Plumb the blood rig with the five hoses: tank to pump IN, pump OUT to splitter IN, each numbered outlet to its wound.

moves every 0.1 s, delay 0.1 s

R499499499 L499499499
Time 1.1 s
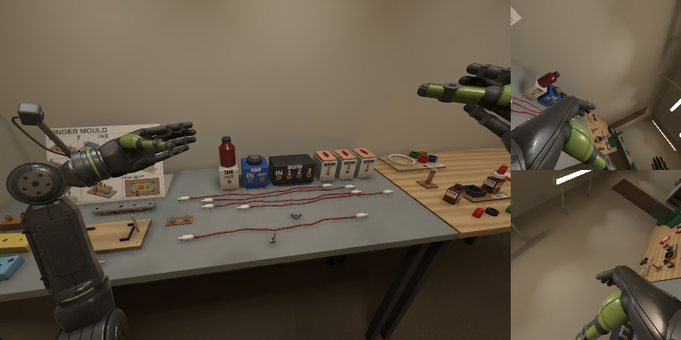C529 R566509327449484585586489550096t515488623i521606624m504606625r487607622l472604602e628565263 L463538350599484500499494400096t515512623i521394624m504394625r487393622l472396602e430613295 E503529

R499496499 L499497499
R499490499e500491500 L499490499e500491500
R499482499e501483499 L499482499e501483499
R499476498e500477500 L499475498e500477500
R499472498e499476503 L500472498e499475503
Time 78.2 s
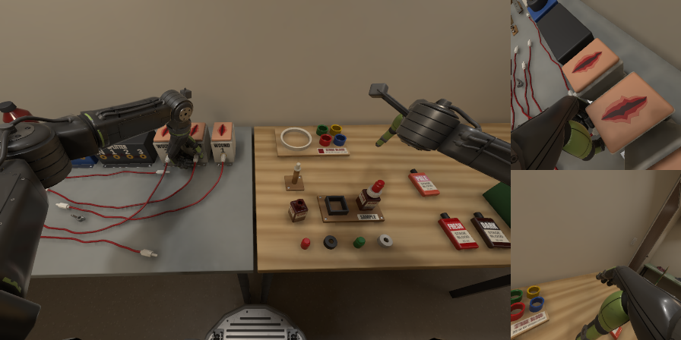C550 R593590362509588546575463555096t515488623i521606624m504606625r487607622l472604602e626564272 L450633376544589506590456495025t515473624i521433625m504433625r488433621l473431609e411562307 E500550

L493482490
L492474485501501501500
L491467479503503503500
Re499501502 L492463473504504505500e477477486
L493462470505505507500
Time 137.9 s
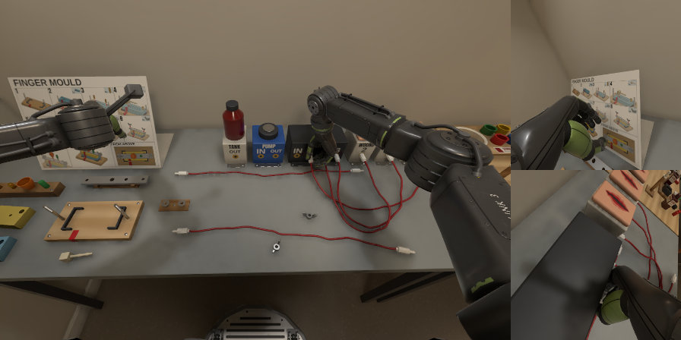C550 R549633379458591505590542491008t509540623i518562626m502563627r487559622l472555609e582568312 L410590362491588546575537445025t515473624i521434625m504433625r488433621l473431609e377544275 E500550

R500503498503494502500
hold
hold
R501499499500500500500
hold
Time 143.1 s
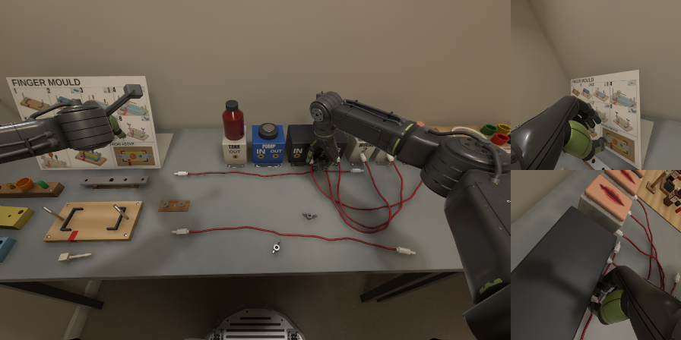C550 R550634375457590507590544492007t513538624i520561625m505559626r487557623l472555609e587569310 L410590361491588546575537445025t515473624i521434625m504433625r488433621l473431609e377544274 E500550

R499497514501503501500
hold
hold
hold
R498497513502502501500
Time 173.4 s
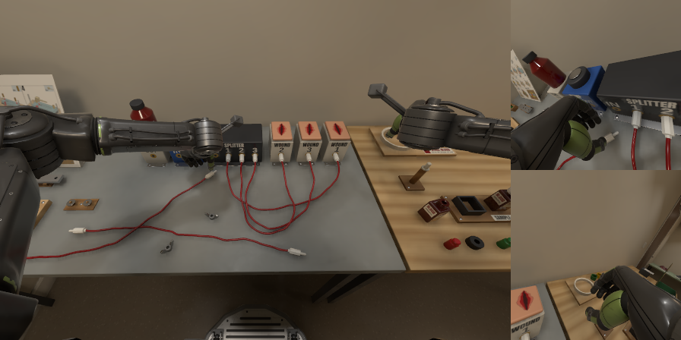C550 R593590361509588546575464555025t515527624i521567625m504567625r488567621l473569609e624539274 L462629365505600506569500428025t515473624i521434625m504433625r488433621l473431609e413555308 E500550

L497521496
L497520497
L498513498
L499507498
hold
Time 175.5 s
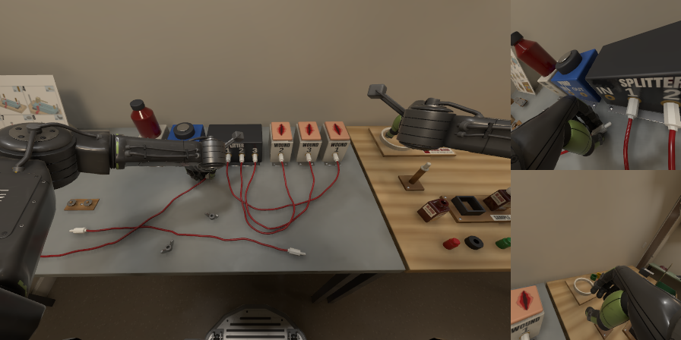C550 R593590361509588546575464555025t515527624i521567625m504567625r488567621l473569609e624539275 L461642364505600506571501430009t515464624i521440625m504440624r487445622l472444609e415563309 E500550

hold
Li499520492
L499504498
L499499498
L499492498
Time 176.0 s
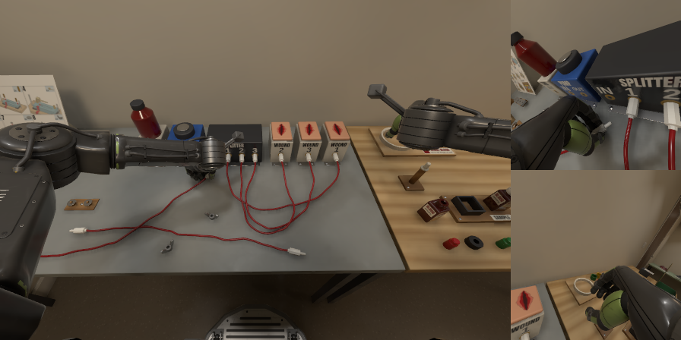C550 R593590361509588546575464555025t515527624i521567625m504567625r488567621l473569609e624539275 L461641365505600506571501430009t515464624i522440626m504440624r487445622l472444609e415563309 E500550

L501481497
L504471495t504466483i498521491m500512495r500502500l500501500e497484500
L509469489500498499500e500484501
L513473484500496498500e503488502
L514482482498493496500e504494502
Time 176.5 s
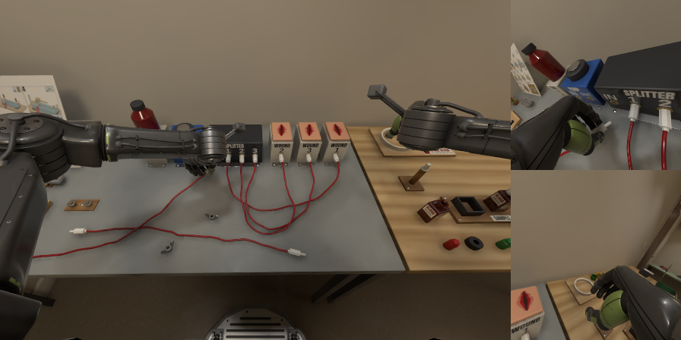C550 R593590361509588546575463555025t515527624i521567625m504567625r488567621l473569609e624539274 L464632362506600506572500431008t515463624i522439626m504439626r487445622l472445609e414558309 E500550

L513490482497490494500e504498502
L508495485497488492500
L503498487496487491500
L500498489496485490500
L500500489496485490500
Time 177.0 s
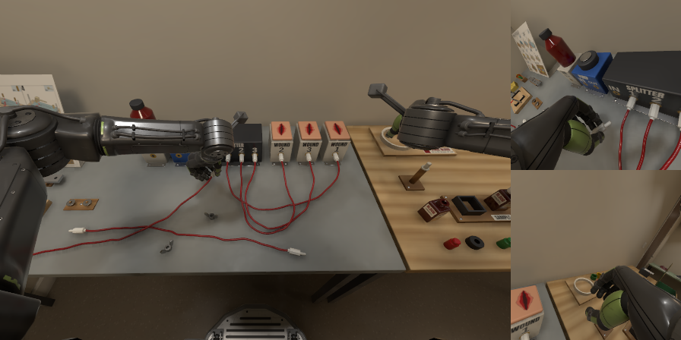C550 R593590361509588546575464555025t515527624i521567625m504567625r488567621l473569609e624539274 L470625353517598503583487446008t515463624i522439626m504439626r487445623l472445609e414556309 E500550

L500501491495486491500
L499501493495486491500
L497502495496485491500
L495503498496486491500
L494503500497487491500
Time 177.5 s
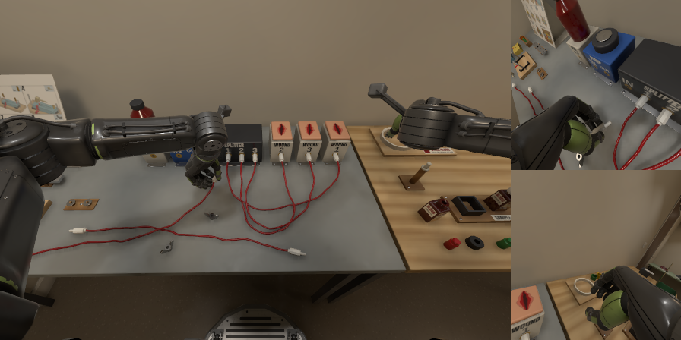C550 R593590361509588546575464555025t515527624i521567625m504567625r488567621l473569609e624539274 L471626349534594503591468473008t515463624i522439626m504439626r487445623l472445609e410560307 E500550

L495503500497489492500
L496501500498492495500
L498501499499495497500
hold
hold
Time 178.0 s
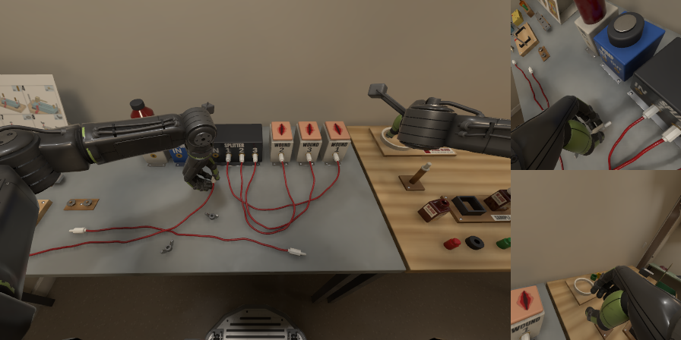C550 R593590361509588546575464555025t515527624i521567625m504567625r488567621l473569609e624539274 L469628350544590505590457491008t515463624i522439626m504439626r487445623l472445609e407563305 E500550

hold
hold
L497501505
L496503512499499500500e507498504
L494507522498497500500
R499499499 L492509530499496500500
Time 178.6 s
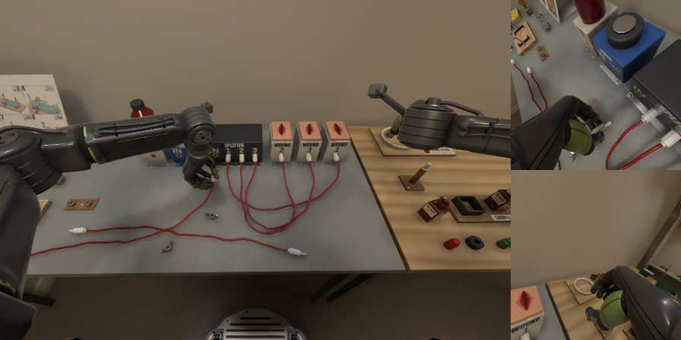C550 R593590361509588546575463555025t515527624i521567625m504567625r488567621l473569609e624539274 L468629352544590505590456492008t515463624i522439626m504439626r487445623l472445609e408563305 E500550

L492509531499497500500
L494505528500498500500
L497502522
L499500517500499500500
L499499512
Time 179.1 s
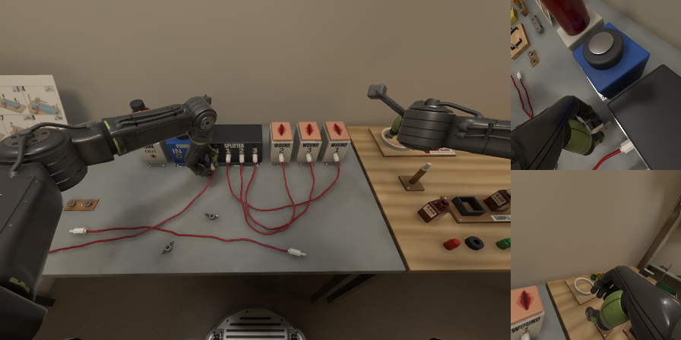C550 R593590361509588546575464555025t515527624i521567625m504567625r488567621l473569609e624539274 L465633368544590505590456497008t515463624i522439626m504439626r487445623l472445609e416565309 E500550

L499499509
L499499506501500500500
L499499503
hold
hold
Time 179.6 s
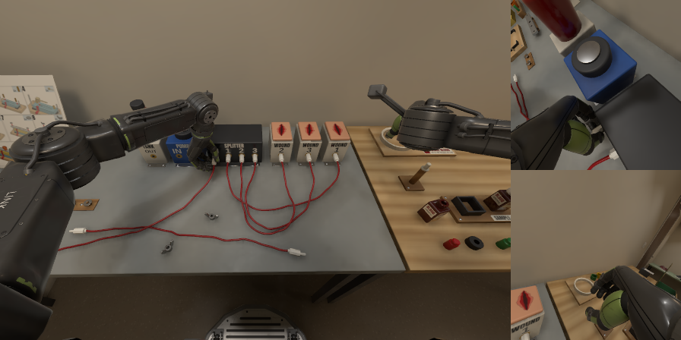C550 R593590361509588546575464555025t515527624i521567625m504567625r488567621l473569609e624539274 L465634373544590505590456498008t515463624i522440626m504439626r487445623l472445609e420566310 E500550

hold
L499498503500498500500t506460477i498526489m501514494
L499498505t506458475i498527487m501515493
L499497506500497500500
L500497507499497499500r500503499
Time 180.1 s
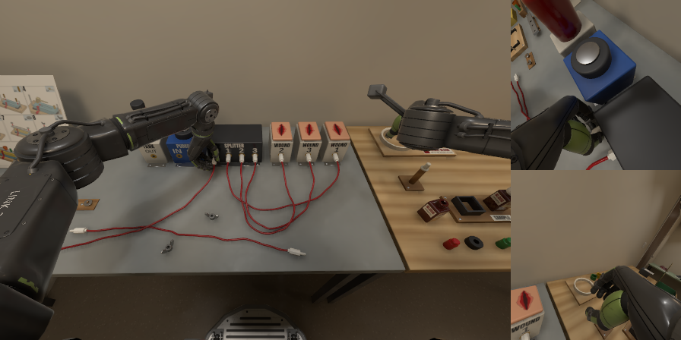C550 R593590361509588546575463555025t515527624i521567625m504567625r488567621l473569609e624539274 L466634374544590505590456499008t514462623i520440626m504439626r487445623l472445609e421566311 E500550

L500498508499497499500
L500498508500497500500
L500497509500497500500
L500497510500497499500
L500497512501497499500
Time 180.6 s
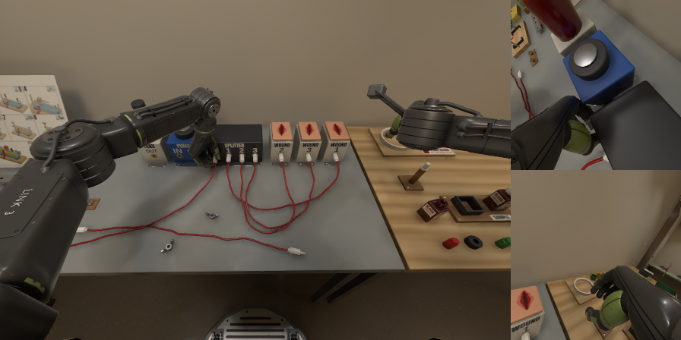C550 R593590362509588546575463555025t515527624i521567625m504567625r488567621l473569609e624539275 L466634376544590504590456506008t512462623i520440626m504439626r486445623l472445609e426566313 E500550

L500497513501497500500
L501497513500497500500t509458475i500528487m501516493r502508496l500501500
L501496513501497499500
Lr502510496
hold
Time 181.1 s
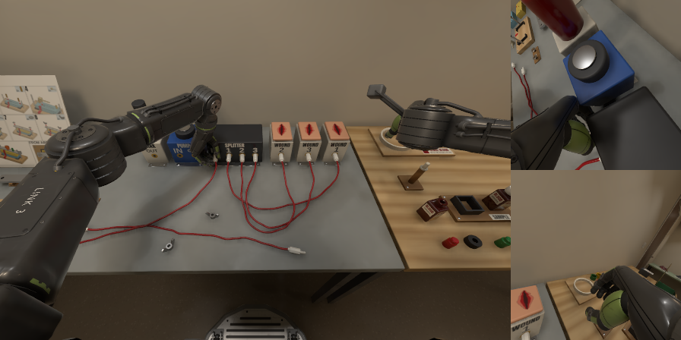C550 R593590362509588546575463555025t515527624i521567625m504567625r488567621l473569609e624539276 L466634379544590504589456511008t510461623i520439626m505438626r486444623l472446609e430567315 E500550

hold
L500497508503502500500
L500497504504504500500e491495498
L499497500504506499500e487493499
L499498497504506499500
